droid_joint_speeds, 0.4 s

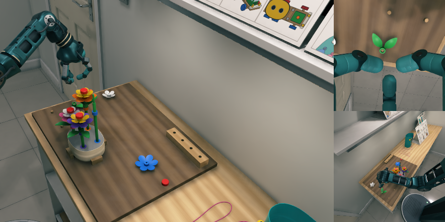R joints -30 11 102 -29 -84 -136, 454 157 984, 0 1 -100, -95 31 0, 19, tips 0 -18 136, 16 9 136, -16 9 136. Torso joints 840. Base. Camera 119 -850 1634, 49 62 -61, 82 -58 7

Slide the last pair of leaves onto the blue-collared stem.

[-0.19, 0.10, -0.79, 0.06, 0.76, 0.09, 0.87, 0.000, 0.000, 0.000, 0.000, 0.000, 0.000, 0.000, 0.000, 0.000, 0.000, 0.000, 0.000, 0.000]
